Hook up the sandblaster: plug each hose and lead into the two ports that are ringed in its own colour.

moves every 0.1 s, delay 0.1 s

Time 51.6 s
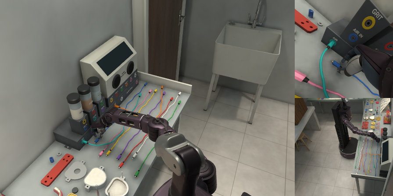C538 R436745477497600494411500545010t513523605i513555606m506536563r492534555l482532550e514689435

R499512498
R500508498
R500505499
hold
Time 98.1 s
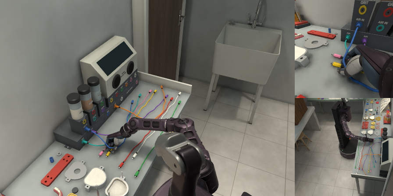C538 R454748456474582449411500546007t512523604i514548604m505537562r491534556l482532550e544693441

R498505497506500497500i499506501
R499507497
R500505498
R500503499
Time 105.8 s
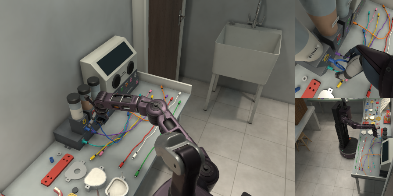C538 R435716471447580473535550580032t512509605i513570605m506537562r492534556l482533550e512664436

R509499494504495493500
R509499494504495493500m499500500
R509500493504495493500
R509499494504494494500e504493501
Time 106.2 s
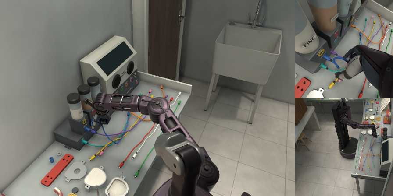C538 R439716469457587475533541585032t512509605i513570605m505537562r492534556l482533550e514662436

R509499494504494494500m500500501e505491500
R509499493504494494500
R508499493504494494500
R509500493505494494500
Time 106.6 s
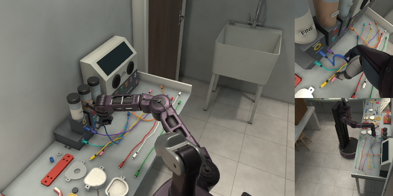C538 R444716467467592477529533590032t512509605i513570605m505537562r492534556l482533550e516659436

R508499493505494495500e504491500
R509499493504493495500e503488499
R509499493504493495500
R509499493505493495500
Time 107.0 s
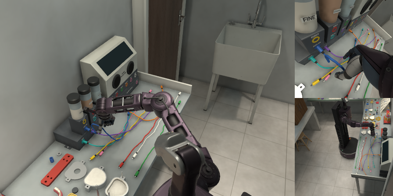C538 R448717465477595480522525594032t512509605i513570605m505537563r492534556l482533550e518655436

R508499493505493495500
R508499493504493496500
R508499493504494496500
R506499494503495497500
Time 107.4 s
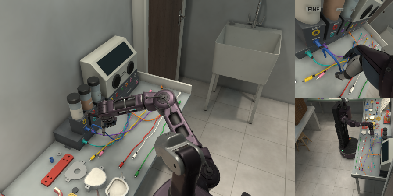C538 R451716463485598485513517598032t512509605i513570605m505537563r492534556l482533550e520653437

R504499495502497498500
hold
hold
Ri500499500
R499498499501500501500t501511500i500488500
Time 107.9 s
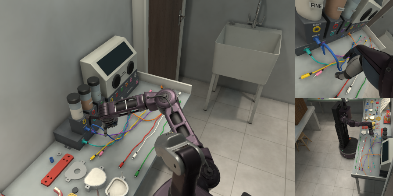C538 R453716462488598487510514598032t512509605i513570605m505537563r492534556l482533550e522652437

R498497498502501503500
R496496498503503505500t500511500i500489500
R494494498504504507500t500505500
R491492498505505509500t500501500i500499500
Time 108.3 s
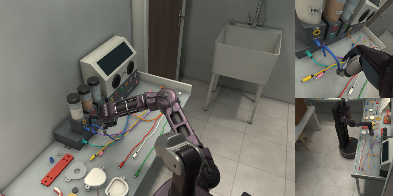C538 R452715462483598491512512599015t513519605i513558605m505537563r492534556l482533550e522652437

R489491498507506511500t501508498i501491498m500500499r500500499l500500499
R489491497507506511500t500502500i500499500m500500499r499500500l501500500e498495498
R490491497507505510500m501500500l501500500
R492493498506504509500i499504501m500500501l500500501
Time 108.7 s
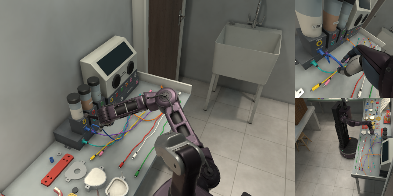C538 R446711462466594503520504598010t513523605i513555605m505537562r491534555l483533550e521650436

R493494498505504507500
R496496499503503504500
R498498499502501502500r501500500
R499499498
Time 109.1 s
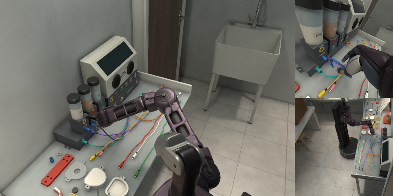C538 R444710462460591510524500597012t513522605i513556606m505537563r491534556l482533550e521650436

R500499498
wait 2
Rt499507500i500494500
hold
Rt500507500i501494500
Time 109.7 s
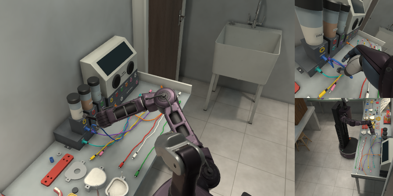C538 R444710462459591510524500597010t513523605i513556606m505537563r492534556l482533551e521650436

Rt501507500i501494500
Rt501506499i501494500
Rt500507500i500494500
Rt500507499i501493499
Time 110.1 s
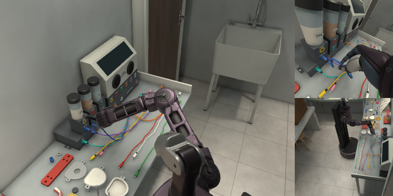C538 R444710462459591510524500597000t513532605i514548606m505537563r492534556l482533551e521650436

Rt500508499i501492498
Rt500509498
Rt501512497i502489497m500500499r500500499l500500499
Rt501517494i503483494m500500497r500500497l500500498
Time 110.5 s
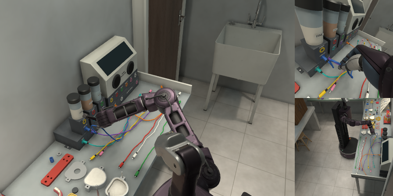C538 R444709462459591510524500597000t512532606i513547607m505537563r492534556l482533551e521650436

R501500499t502521492i504479492l501500498
R504502500500499500500m500500497l501500498
R509506502500497500500m500500497r500500498l501500498
R514509504500495500500r500500498
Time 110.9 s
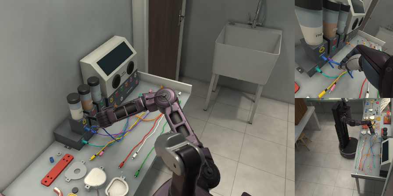C538 R444710462459591509523500597000t513533606i513546606m505537560r492534553l483533548e521650436

R518514506500494500500m500500497r499500498l500500498
R521519508500492500500r499500498l500500498
R522524511500491500500m500500497r500500498e530521511
R521528514500491500500r500501498l500500498
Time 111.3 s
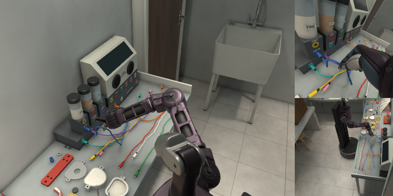C538 R453717465459591505512500599000t513533606i513546606m505537556r491534550l482533546e533656441

R519529516501492500500m500500498r500501498e524525507
R514527515501492500500m500501498l500501498e520523505
R511523512500494500500r500501498
R508518509500496500500
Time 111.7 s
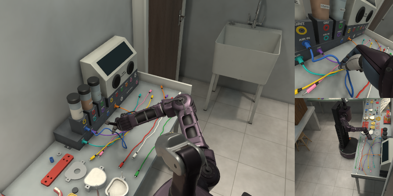C538 R460728471458591501501500600000t513533606i513546606m505537554r492535548l482533544e541664443

R505513506500497500500l500501499
R503507503500498500500r500501499
R502503501
R501501500l500501500
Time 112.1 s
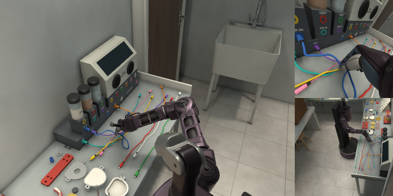C538 R462734475458591498497500600000t513533606i513546606m505538553r492535547l482534543e543667443

hold
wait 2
Rt501513495i502488495m500499502r500499501l500500501
Rt500499498i500501499m500500505r500499503l501498504
Rt500489499i499510499m500498507r500498507l501497505
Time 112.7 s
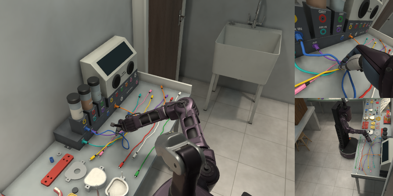C538 R462735475458591498497500600000t513533606i513546606m505538553r492536547l481535543e543668443

Rt500488499i499511499m500500504r500499505l501498505
Rt499487499i499511499m500500502
Ri500505500m500500502r500500502l500500502
Rt499495499i500501500m500499503
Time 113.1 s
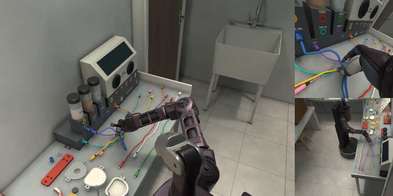C538 R462735475458591498497500600012t513522605i513557605m505537559r492534553l482533548e543668443

Rm500500502r500500502l500500501
Rm500500502l500500501
Rt499500500r500500501
R501497498t500501500
R502493498t500502500
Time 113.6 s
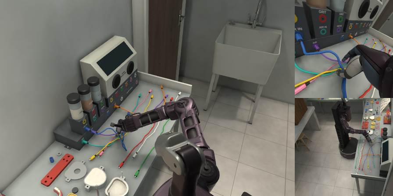C538 R462735475458591498497500600017t513517604i513558605m505536562r492534555l482533550e543668443

R504488497t500503500
R505483495500498501500t500503501
R505479494500495502500
R504478493500492502500t499502501e518489498
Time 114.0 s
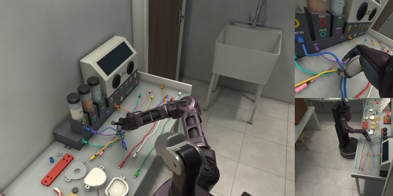C538 R464730474458591498495500600015t513520604i513558605m505536563r492534555l482533550e546666443

R502480493500491503500
R500485494500491503500
R499490495500493502500
R499493496500495501500
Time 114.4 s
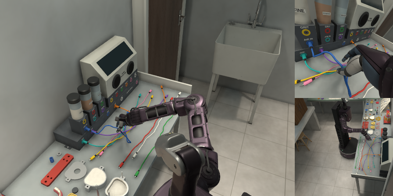C538 R465722471455589492483500599013t513521605i513558605m505536563r492534555l482533550e552663443

hold
Rt499500499
R500499499
hold
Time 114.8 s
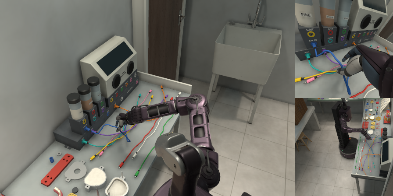C538 R464720471455589490479500598013t512522605i513558605m505536563r492534555l482533550e554662442

hold
R501495498i500499500
R502489498t501507499i501493499m500500499l500500499
R502481496500499501500t500502500i500497500l501500500
R501475492500497501500t501510498i501491498r500500499l500500499
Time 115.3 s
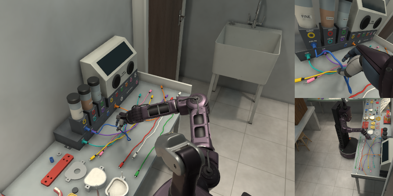C538 R465717471454588490479500598009t513524604i513555605m505536562r492534555l482533550e555661442

R496475484499492502500t500498500i500501500r500500501l500500501
R490479477499488503500t501508498i501492498m500500499r500500499l500500499e505491498
R486485473499485504500t499495501i499504501m500501501r500500501l500500501e501493499
R484492472498483504500e498497500
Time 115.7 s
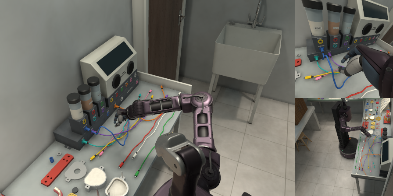C538 R462708463453587483466500594002t513529603i514550604m505536561r492534555l482533550e557657441

R484498475498485504500e496501501
R487500480498488503500e494501501
R490500484499491502500e496499500
R493499488499493502500
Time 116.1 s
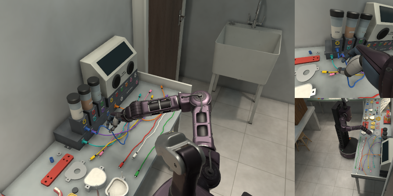C538 R456707453453584471448500585010t512523604i513555605m505537563r492534556l482533550e555657442

hold
R499499498
hold
hold
hold
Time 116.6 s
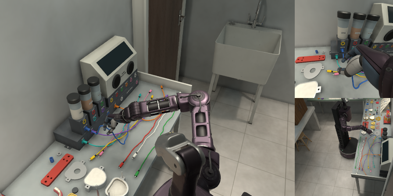C538 R455707451454583469444500583010t512523604i513555605m505537563r492534556l482533550e554657442

hold
R500500498
R497504499500498499500
R492509499500496499500e491510503
R487516499500494499500e488517504
R484523499500492499500e484522504
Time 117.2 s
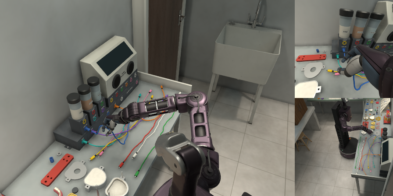C538 R453709451456583467441501580010t512523604i513555605m505537563r492534556l482533550e553659442

R481529499500491500500e483526503
R480534499500491501500e481533503
R482537499499492502500
R485539499498494503500e486539498
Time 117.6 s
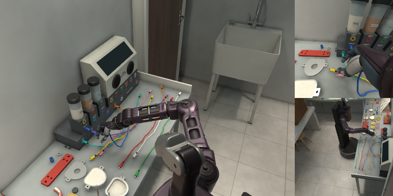C538 R445723451461583460430501572010t512523604i513555605m505537563r492534556l482533550e545670444

R489538499498495503500e491542496
R494535500499497502500l501500499e494534495
R496527499499498502500e494522496
R498518498e496515497
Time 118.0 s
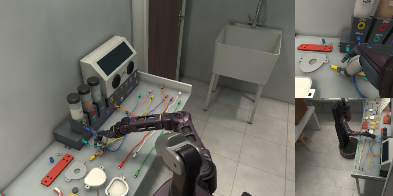C538 R441738451461581456426501567010t512523604i513555605m505537563r492534556l482533550e539685442

R499507498500500501500
hold
Rl500501500
Rr499500500
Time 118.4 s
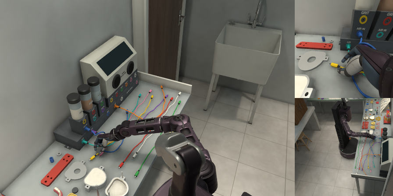C538 R440742451460580455426500567010t512523604i513555605m505537563r492534556l483533550e539689441

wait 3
R500500499l500500501
hold
Rl500499501
hold
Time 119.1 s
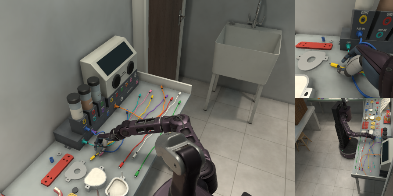C538 R440742451460580455426500567010t512523604i513555605m505537563r492533556l482533551e539689441

Rr501499500
hold
Rl501500499
R497502497
R493504494501500499500
R490508492502500498500r500501499
R488512491502500498500
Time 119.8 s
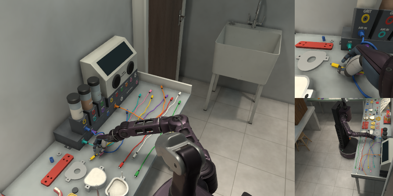C538 R438743450460581456426500567010t512523604i513555605m505537563r492533556l483533550e537690441

R490514493502501498500
R494513495
R498510497r500500501
R500508498
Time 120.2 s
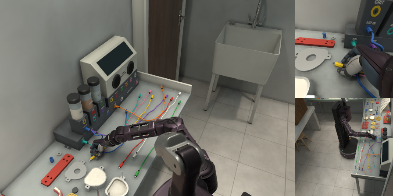C538 R435749448462582458426500568010t512523604i513555605m505537563r492534555l483533550e532692440

R500504499
hold
Rt500502500i500498500
Rt500509498i501491498m500499498r499500498l500500499
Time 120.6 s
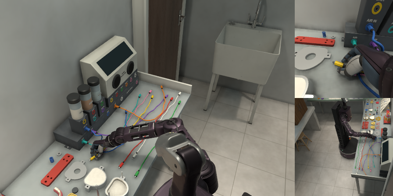C538 R435750448462582458426500568010t513523604i513554605m505537563r492534556l483533550e532693439

Rt501516496i502485495m500500497l500500498
Rt501518494i503483494m500500497r500500497
Rt502525489i505477488m500500497l500500498
Rt502525489m500500497r500500498l501500498
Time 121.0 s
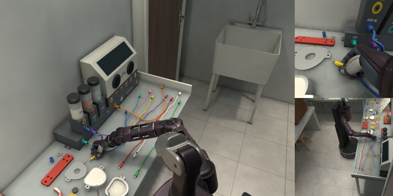C538 R435750448462582458426500568002t514528603i514549604m505537560r492534553l482533548e532693439

Ri504477488r500500498
Rm500500497r500500498l500500498
Rt502526488i505476488r500500498l500500498
Rm500500498r500500498
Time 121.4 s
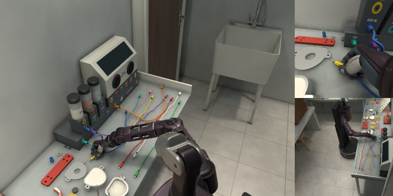C538 R435750448462582458426500568001t514529603i514549604m505537556r492533551l483533546e532693439

Rm500500498r500500498l500501498
hold
hold
Rt502526488i505475487m500501498r500501499l500501499
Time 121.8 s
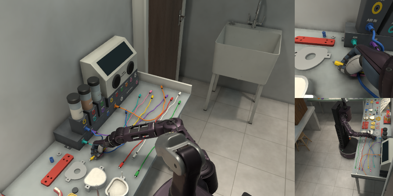C538 R435750448462582458426500568001t514529603i513549604m506537554r492533549l482534544e532693439

hold
hold
hold
Rr499501499l500501500
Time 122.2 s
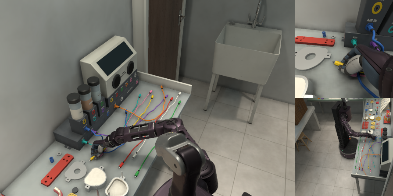C538 R435750448462582458426500568002t514529604i514549604m506538553r492534548l482534543e532693439

hold
hold
hold
R499499497
